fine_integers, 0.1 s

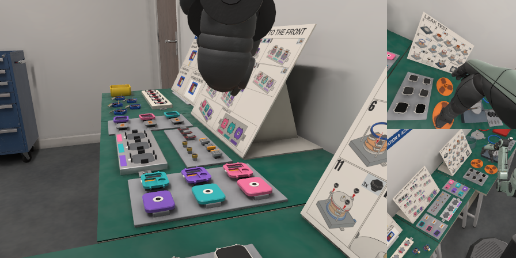R 638 -324 1046, 0 0 -100, 100 0 0, 115, tips 19 -13 148, 27 125 149, 5 126 150, -16 126 145. Camera 709 -461 1050, -12 95 -28, 99 12 -3
63754,-32350,104611,22216,22211,1,11520,1934,-1279,14755,2733,12510,14912,511,12571,14987,-1626,12612,14545

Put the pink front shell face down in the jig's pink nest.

63819,-32283,103297,22217,22214,-2,11520,1933,-1277,14756,2733,12508,14913,511,12569,14988,-1627,12610,14546
